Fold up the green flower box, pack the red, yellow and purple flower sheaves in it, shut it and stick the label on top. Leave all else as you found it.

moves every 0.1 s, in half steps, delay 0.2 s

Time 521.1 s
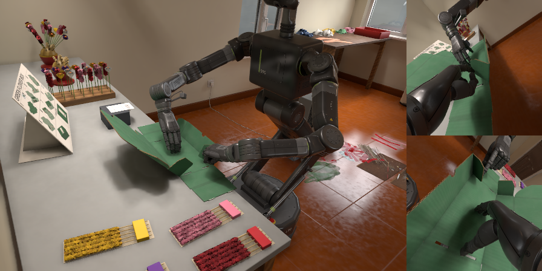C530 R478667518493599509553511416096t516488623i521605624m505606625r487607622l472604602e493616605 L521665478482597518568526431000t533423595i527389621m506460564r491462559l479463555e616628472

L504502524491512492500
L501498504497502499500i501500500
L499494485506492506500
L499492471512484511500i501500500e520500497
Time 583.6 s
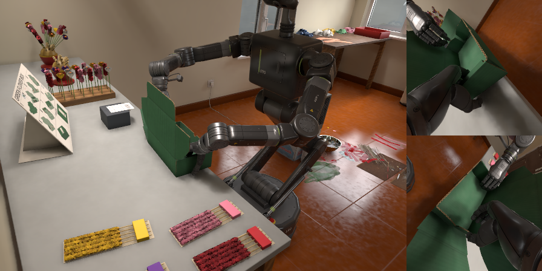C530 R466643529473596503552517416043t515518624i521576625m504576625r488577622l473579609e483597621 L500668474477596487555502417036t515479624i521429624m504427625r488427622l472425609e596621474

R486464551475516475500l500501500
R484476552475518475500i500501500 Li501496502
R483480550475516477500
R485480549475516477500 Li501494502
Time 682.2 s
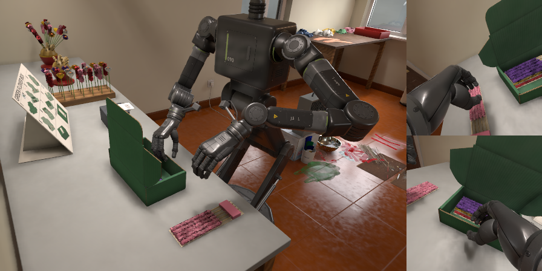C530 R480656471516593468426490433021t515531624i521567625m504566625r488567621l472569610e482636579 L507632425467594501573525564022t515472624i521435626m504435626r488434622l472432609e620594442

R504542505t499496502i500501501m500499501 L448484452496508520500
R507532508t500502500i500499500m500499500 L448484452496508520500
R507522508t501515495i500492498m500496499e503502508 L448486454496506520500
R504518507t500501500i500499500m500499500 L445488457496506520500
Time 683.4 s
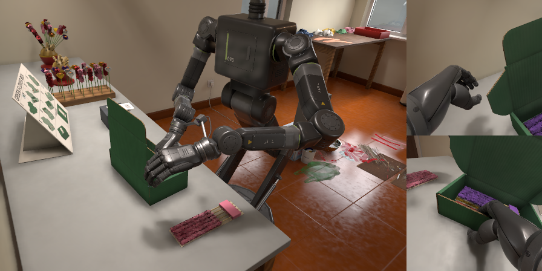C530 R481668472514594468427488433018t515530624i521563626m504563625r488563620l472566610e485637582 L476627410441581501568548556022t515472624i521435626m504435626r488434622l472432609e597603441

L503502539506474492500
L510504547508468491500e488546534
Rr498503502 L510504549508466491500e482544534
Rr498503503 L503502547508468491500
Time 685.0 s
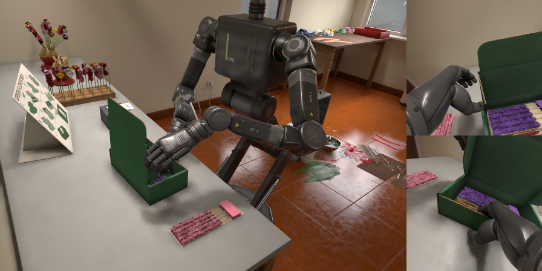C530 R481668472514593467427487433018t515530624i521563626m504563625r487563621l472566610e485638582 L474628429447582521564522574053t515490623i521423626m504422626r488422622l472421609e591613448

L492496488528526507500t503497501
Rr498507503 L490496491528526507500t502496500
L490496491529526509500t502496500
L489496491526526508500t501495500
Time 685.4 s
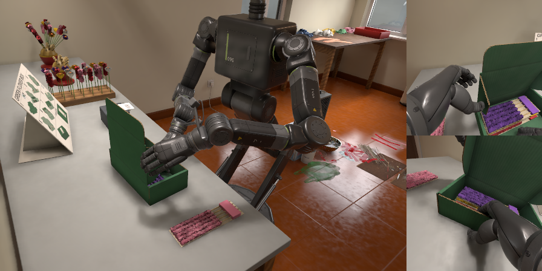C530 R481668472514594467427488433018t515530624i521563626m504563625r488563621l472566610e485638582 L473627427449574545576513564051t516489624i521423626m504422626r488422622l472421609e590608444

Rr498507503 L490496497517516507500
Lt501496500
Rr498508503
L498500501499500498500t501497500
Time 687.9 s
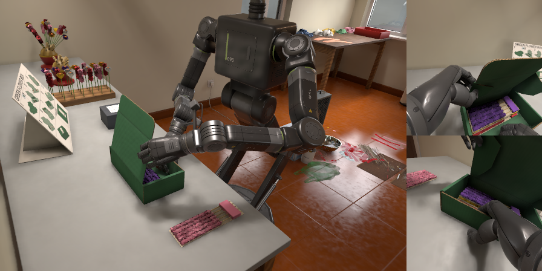C530 R481668472513594467426487434018t515530624i521563626m504563625r487566622l472566610e485637583 L470627438445565552580523556005t514460621i521440624m504439624r487440622l472438610e591613448

L522526533480502522500t501504501i499500500m500499500r500499500
L517530530485502518500i500501500m500500501r501499500
Rr499503503 L511526526491502511500t502500500i500504499m500502500r501500500
L505524521t502494499i500510498m500504499r501500500
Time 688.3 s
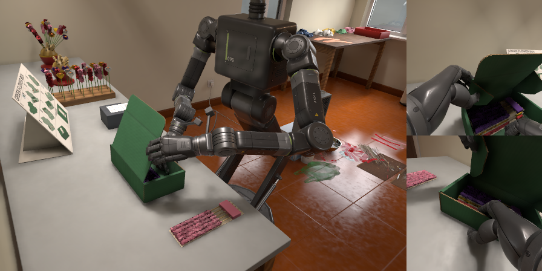C530 R481667472513594467426487434018t515530624i521563626m504563625r488565622l472566610e485637583 L474628442433561542573545551018t514467623i521434625m504434625r487436622l472438610e600618453

Rr499503503 L500522519499504498500t502491497m500507498r501504499
Rr500502503 Lt502486496i499515497m500509498
Li499515496
Lt502491497
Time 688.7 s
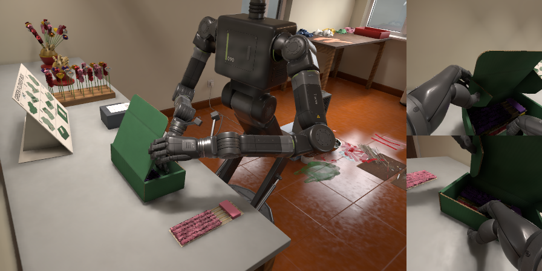C530 R481667472513594467426487434018t515530624i521563626m504563625r487565622l472566610e485637583 L476629442430559539570551549018t515463622i521430626m504431626r487433622l472438610e601619454

Lt501497499i500513497r500503499
Lt500502501i500510498m501506499
Rr499503503 Lt500505502i500508499m501505499r500501500
L498520513504506492500t500507502i500507499m500504499
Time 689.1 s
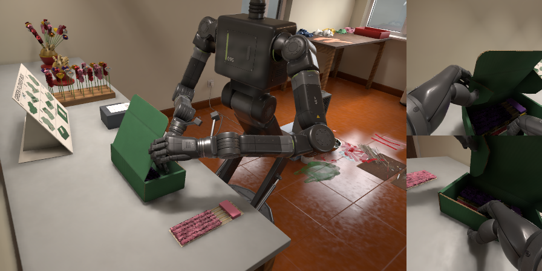C530 R481667472513594467426487434018t515530624i521563626m504563625r488564622l472566610e485637583 L475629442429559539570551549011t516458621i521432626m504432626r487435622l472438610e601619454

L493510504507512489500t500507502i500507499
L486498496509518484500t500505501i500507499r501501500
L477486487518514477500t501504501i500506499m500504499
L468480479524508471500e453452455
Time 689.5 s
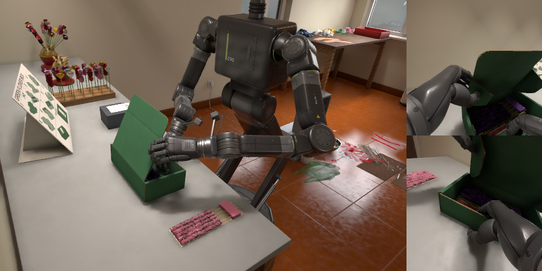C530 R481667472513594467426487434018t515530624i521563626m504563625r487564622l472566610e485637583 L475628442433560543574548548019t515465623i521431626m504432626r487434622l472438610e598618452

L464478474525502468500r500501500
L466484476521500470500t501500500i500502499
L478488484514500480500t500499500i500501500m501500500r499500500
Lt500499500i500499500m500499500r500499500l500499500
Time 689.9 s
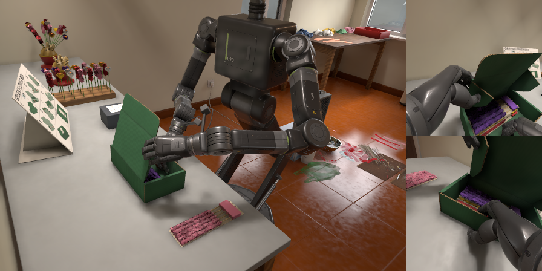C530 R481667472513594467426487434018t515530624i521563626m504563625r487564622l472566610e485638583 L470625439447564555583526549020t514469624i521434626m504434625r488435622l472438610e588609445

Lt500500499i500498500m500498500r500498500l500498500
Rr500503502 Lt501501500i500498500m499497500r501497500l500497500
Lt501502500i500498500
L497500499t501502500i500498500m500498500r500497500l500498500
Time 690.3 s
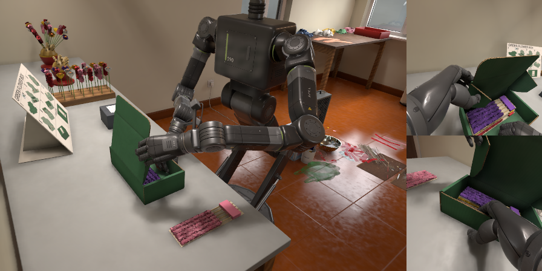C530 R481667472513594467427487433018t515530624i521563626m504563625r487564622l472566610e485638582 L468624437451565558584519550023t513470624i521432626m504433625r488434622l472437610e586608444

L499500498t502506500i500497500m500497500r500497500l500493500
Rr499502502 L501502497t502505500i500499500m501500500r500498500l500493500
L509502495t502508500i500498499m500497500r500496500l500491500
L513502489t502506500i500499499m500499500r500498500l500496500
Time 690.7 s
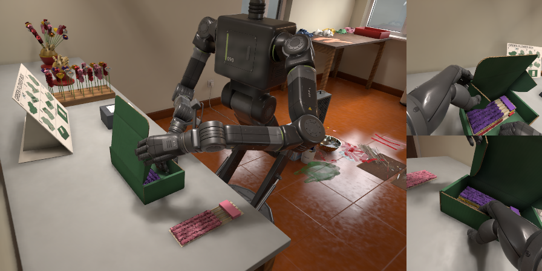C530 R481668472513594467427487433018t515530624i521563626m504563625r488564622l472566610e485638582 L469624437451565558584519550030t514474624i521429626m503430625r488430622l472432610e587608444

L519500481t502507500i500498499m500497500r500497500l500496500
R508526504 L523500473t501503500
L528500465t499499500i499499500
L531500460i499500500
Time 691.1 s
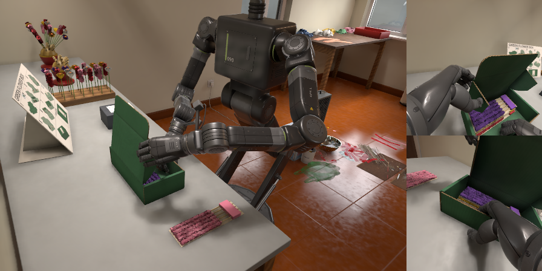C530 R481668472513594467427487433018t515530624i521563626m504563625r487564622l472566610e485638582 L472624435451565558584519550040t516482624i521426625m504427625r488427622l472425610e589608444

L529500461i500501500
L523502467
L513500481
Rr500502502
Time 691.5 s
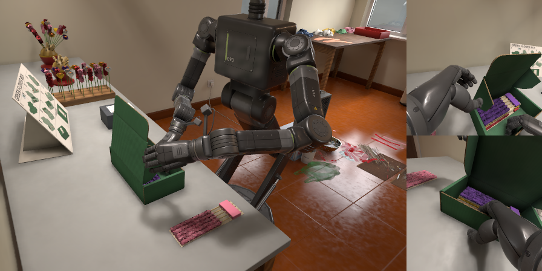C530 R481668472513594467427487433018t515530624i521563626m504563625r487564622l472566610e485638582 L477624427451565558584519550039t515480624i521426625m504427625r488426622l472424610e592607443

hold
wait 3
L496502499
hold
hold
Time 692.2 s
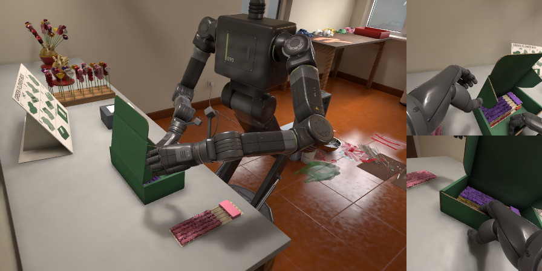C530 R481668472513594467427487433018t515530624i521563626m504563625r488564622l472566610e485638582 L479624426451565558584519550039t515480624i521427625m504427625r488426622l472424610e592607443

L497500499
Rr499502502
hold
R505514502502500495500 L506502504499500498500t500496500i500504500m500505500r500505500l500504500
R501496502501500497500 L518506511496498495500
R495474504500500500500t500498500i500503500m500503500r499504501l500502500 L537510521491496492500t500496500i500504500
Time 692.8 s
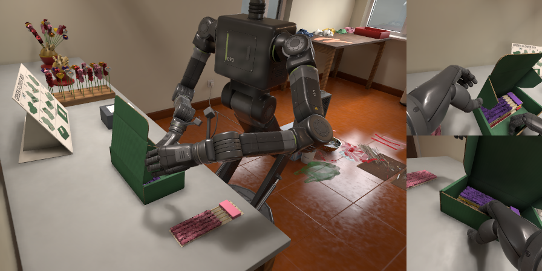C530 R481668472513594468427487433018t515530624i521563626m504563625r487564622l472566610e485638582 L478625426451565558584519550039t515480624i521427625m504427625r488426622l472424610e592607443

R490450508 L553512531488494489500t500497500l501502500
R483434518497502497500t500497500r500502499 L563514542485494486500t501484496i499508498m500505498
R474428536500508494500r501500499e473488513 L562516546485494486500t500499500i500501500m500501500
R460426551502510493500t500499500r501499499e464486525 L555520555484494484500t501489497i500506499m500503499
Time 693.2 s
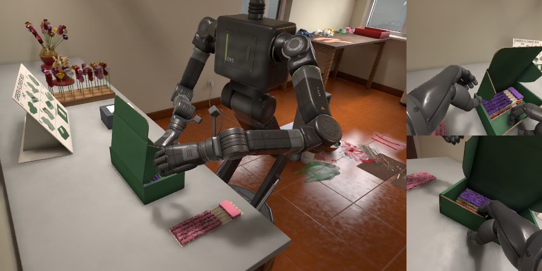C530 R480662473513594468427487433022t515529624i521566626m504566625r487568623l472568610e483637582 L486627429453571553584517552029t515475624i521431625m504432625r488431622l472428610e604605443

R450428564501506496500e456482538 L538524563486494484500t500507502i500496501m500497501
R442442572496500495500t500495500i500505500m500506500r500505500l500506500 L518524572487496486500i500497501
R432458580491496492500t500489500i500511500m500511500r500510500l500511500 L496524575487496487500t499508502
R426472582488496489500r500510500l501511499 L477522575488496489500
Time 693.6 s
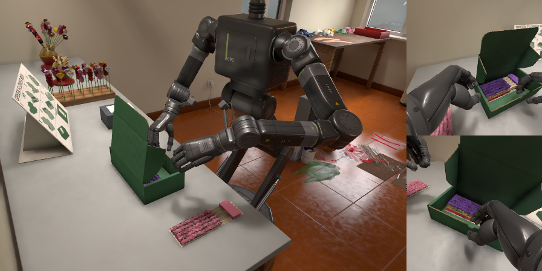C530 R472648483514593467423490437024t515527624i521566626m504566625r487567622l472568610e475634590 L496632440459580543583514554021t516469623i521434625m504433625r488431622l473429610e614602444

R424476581485494488500m500506500 L463520572490496491500
R425476578485494488500 L457518567491496492500
R423476579483494489500 L455518566491496492500
R420474569483494487500 L453518567493498492500e435540520
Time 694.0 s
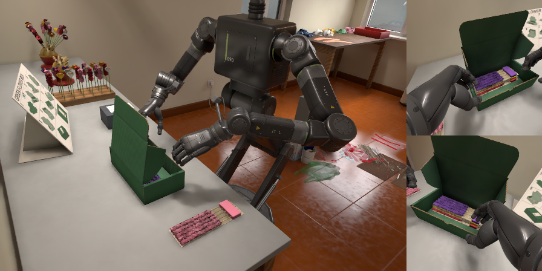C530 R458642498522589460425489435045t515517624i521577626m504577625r487578622l473580609e468626611 L492637453463586535582513555028t515475624i521432626m504431625r488431622l473429610e607610447

R412472557480494486500 L453516567493498492500e431536521
R406466528480494484500 L452516565491498492500e431536526
R405464494478494484500 L454518564491496492500e431536532
R411462461478494484500 L454518564494496494500e429534535
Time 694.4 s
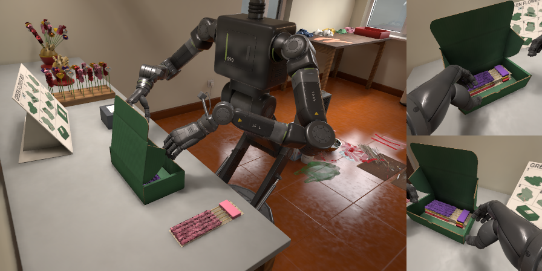C530 R443637511531581451426488433046t515516624i521577626m504577625r487578622l473580609e461614627 L483640466467590530582511556028t515475624i521432626m504431625r488431622l473429610e594617452

R422468438478494486500 L456518564494496494500
R437472433483494487500 L461518558494498494500
R453476444486496490500 L469512544494498496500
R471484463492498494500 L481508530497498497500
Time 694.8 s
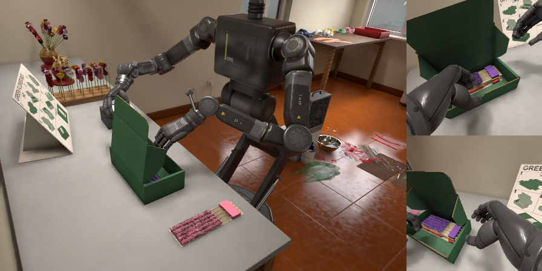C530 R426630503541570441428485432046t515516624i521577626m504577625r487578622l473580609e454612616 L474644479471592525581510558028t515475624i521432626m504431625r488431622l473429610e580623459

R490492482
R501496496
R504498501500500500500
hold
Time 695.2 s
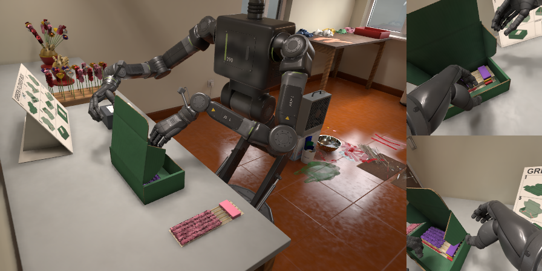C530 R420627496545565439429485432046t515516624i521577626m504577625r487578622l473580609e453613610 L470646484473593523581510558028t515475624i521432626m504431625r488431622l473429610e576625461

hold
hold
hold
R504496499
R506496498 L506496500
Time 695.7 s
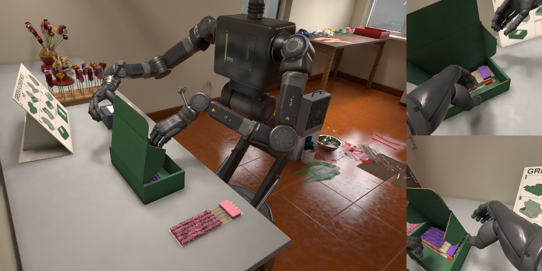C530 R420627496545565439429485432046t515516624i521577626m504577625r487578622l473580609e453613610 L471646484472593523581510558028t515475624i521432626m504431625r488431622l473429610e576625461

hold
R504498499
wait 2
L502524499t500499500i500501500m500501500r500501500l500501500
L502548499t500498500i500502500m500502500r500502500l500502500
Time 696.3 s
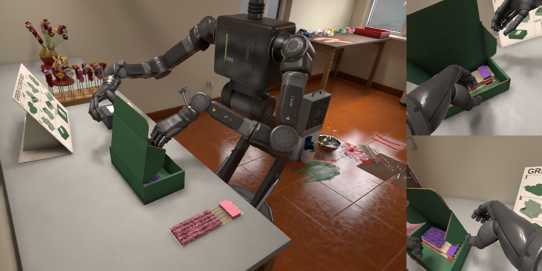C530 R420627496545565439429485432046t515516624i521577626m504577625r487578622l473580609e453613610 L471646484472593523581510558028t515475624i521432626m504431625r488431622l473429610e577625461

L504562501t501493499i500504499m500502499
L503558501t500498500i500503500m500502500r499502500l500502500
L504556501t500494498i500504499r499502500l500503500e512510511
L504552501t501484495i500509498m500505499r500503500l500503500e510508509
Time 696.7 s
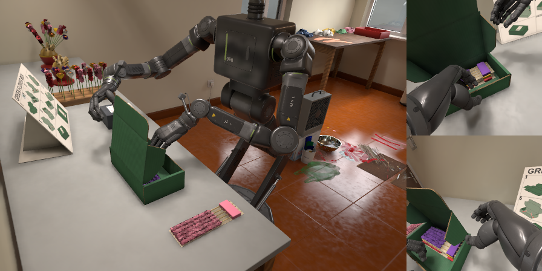C530 R420627496545565439429485432046t515516624i521577626m504577625r487578622l473580609e453613610 L471655484473593523581510558022t515471624i521434625m504433625r488433622l473431610e579628464

L506542500t500501500i500499500m500501500
L505530502t501491498i500505499m500503499
L506522504t502482493i499511496m500506498r500504500l500505500
R504498499 L505518502t503474488i499516494m500508497r500500499l500500499
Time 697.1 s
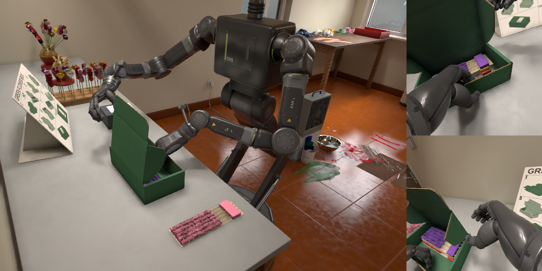C530 R420627496545565439429485432046t515516624i521577626m504577625r487578622l473580609e453613610 L471664484472593523581510558012t516464622i521438624m504436625r488436622l473434610e581629466

R511498488 L505518502t499512504i500494502m500498501r500499500
R519498476 L504520499t498518506i501493503r500498500l500498500
R524498466 L502524499499500498500t498521506i501492503m500494503
R528498463 L503524501t499509502i501497501m500498501
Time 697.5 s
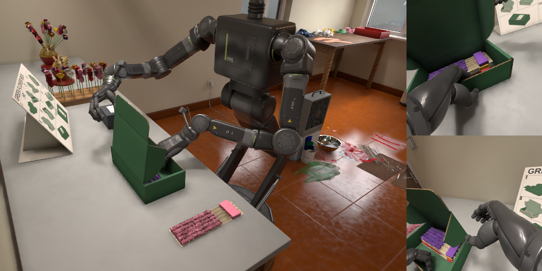C530 R422627495545565439429485432046t515516624i521577626m504577625r487578622l473580609e453614609 L472667485472593522581510558004t516459621i520440624m504439624r488437621l473434609e582630467

R526498466 L504524501t500500499i500501499
R525498468 Lt500496499m500501500r499497502
R522500471
R521500474t500503500i500497500m500497500r500497500l500497500 Lr499496502
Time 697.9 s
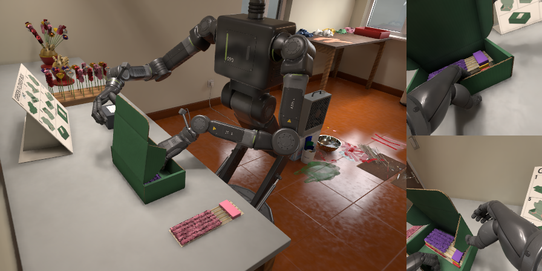C530 R427627489545565439429485432046t515516624i521577626m504577625r487578622l473580609e454615604 L471668484472594520581512558021t515472625i521436626m504436625r488438620l472434609e582630467

R522500478t501509499i500495499m500498499 Lr499495503
R520500478t502520497i500489498m500495499r500494500l500494500
R519500476t503532491i499483496m500492498 Lr499494503
R516498478t504532488i499482495m500490498r500494500l500494500
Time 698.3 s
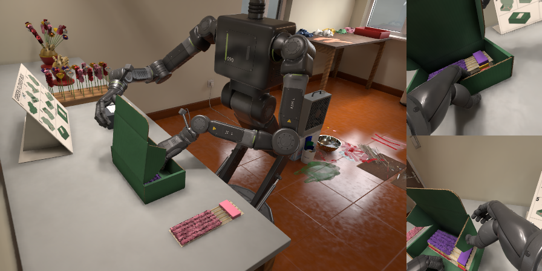C530 R431627484545565439429485432038t515521624i521573625m504575625r487576622l473578609e454617601 L471668484472594520581512558018t515470624i521437625m504436625r488439620l472434609e582630468

R514498478t503521492 Lr498493504
R513498481t502515494i500484495m500492498r500493500l500493500
R509498484i500485496m500493499r500493500l500493500 Lr498492504
R507498485t502514494i500484495m500493499r500494500l500494500
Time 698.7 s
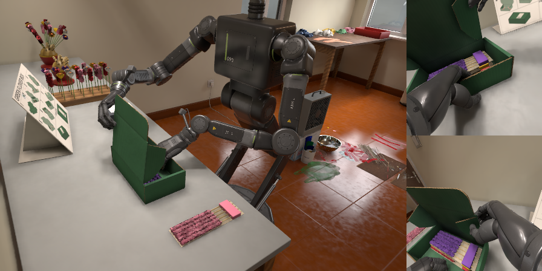C530 R433627481544565439428485432003t516545618i520561622m504565623r487569622l473571609e455618598 L471668484472594520581512558018t515470624i521437625m504437625r488438620l472434609e582630467

R506498487500498500500t503517492i500483494m500494499r500495500l500495500 Lr499492504
R508500491498498501500t503516494i500486496r500496500l500496500
R515504501492498509500t502510497i500490498m501497500r500496500l500496500
R527508510485498518500t501502500i500494499m501499500
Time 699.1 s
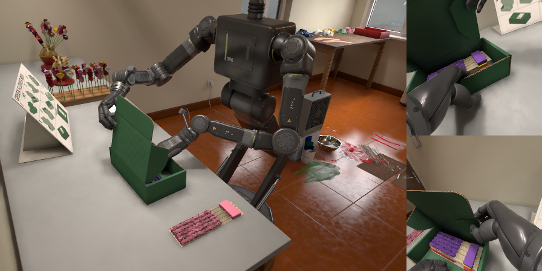C530 R433627479544565439428484432001t515544619i520559623m504560623r487562622l473563609e455618597 L471668484471594520581512558018t515470624i521437625m504437625r487436621l472434609e582630467

R535514516479498526500t500497501i500496499m501500500r500497499
R539516516478498529500t500494502i501498499m500501500
R535518516479500526500t501493503i501500500r500499499
R530518515482500523500t501495502i501501500m499503501r500501500 L506526504
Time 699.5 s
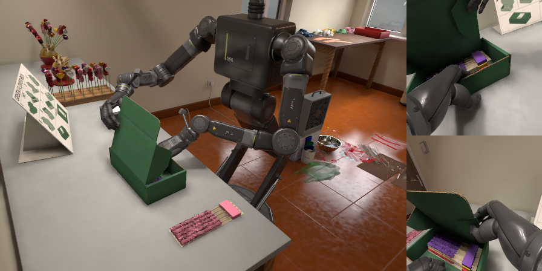C530 R437628482536564432432468434004t514541621i520559624m505560623r487559622l473560609e460622604 L471668484471594520581512558018t515470624i521437625m504437625r487436621l472434609e582630467

R523518511487498517500t501497501r500501500
R517516507492498509500t501498500i500500501r500501500
R511510502497500503500t501498500m500501501
Ri500499500
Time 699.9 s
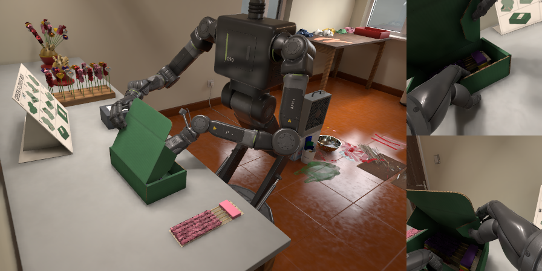C530 R441630485527561425438452438014t514533624i521562625m504563624r487562622l473560609e464624610 L472667484471594520581513558018t515470624i521437625m504437625r487436622l472434609e582630468

Rt502499500r501499500
Ri500499499
R501504497
hold
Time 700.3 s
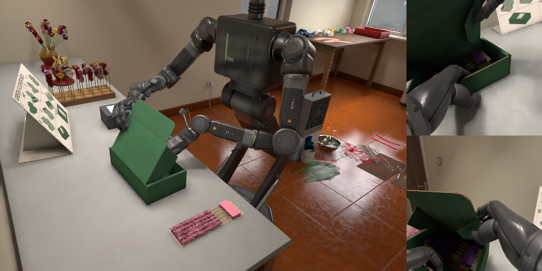C530 R442631485526560424438451439018t514531624i521563626m504564625r487563622l473560609e465625610 L472667484471594520581513558018t515470624i521437625m504437625r487436621l472434609e582630467

hold
Rt501502500i499497499m500499500
R501502496502496499500t502509498i499494498m500498499r500499499
R494500494502492499500t503518495i499490498m500496499
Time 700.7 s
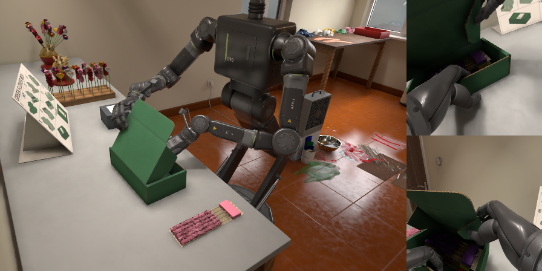C530 R442631485526560424438451439019t515530624i521564625m504565625r488564623l473560609e465625610 L472668484471594520581513558018t515470624i521437625m504437625r487436621l472434609e582630467

R486496490504492494500t504525491i500487496m500494498r500498499e453458499
R481492487509496489500t502519493r500496499e465468489
R480488486514498485500t500507498i500490497r500497499l500499500e476482479
R477486482518500479500t499499500i499493498m500498500
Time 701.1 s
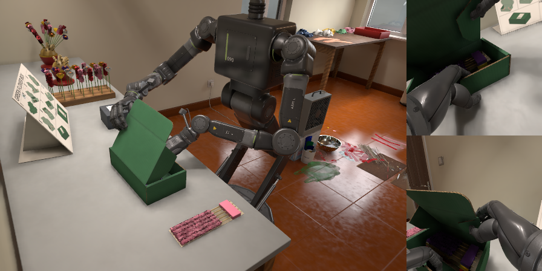C530 R440630483531561427439454435002t517543621i521561625m504561624r488561621l473560609e458619609 L472668484471594520581513558018t515470624i521437625m504437625r487436621l472434609e582630468

R475484481519500476500t498497501i499495499m501500500
R474486479519500476500t498495502i500498500m500501501r500501500
R480490484516500484500t499499501i500499500
R489496491t501503499i501500500m499500500r500500501
